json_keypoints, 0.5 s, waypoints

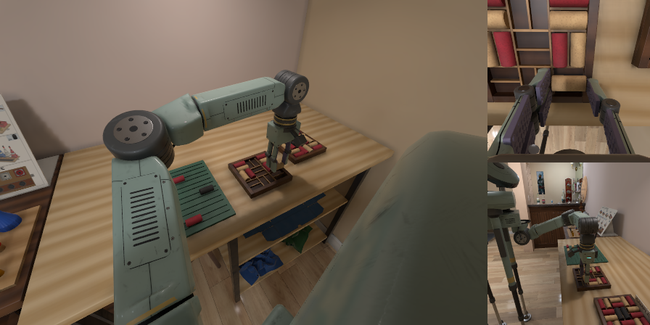R 482 -477 68, 0 0 -100, -25 -97 0, 43. Base. Camera 217 -59 474, 55 -53 -65, -70 -72 0
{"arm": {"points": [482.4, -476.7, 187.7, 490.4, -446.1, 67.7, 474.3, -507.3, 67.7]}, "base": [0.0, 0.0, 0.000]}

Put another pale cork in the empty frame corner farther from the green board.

{"arm": {"points": [482.8, -476.1, 165.3, 490.2, -447.5, 45.4, 475.5, -504.5, 45.3]}, "base": [0.0, 0.3, 0.000]}
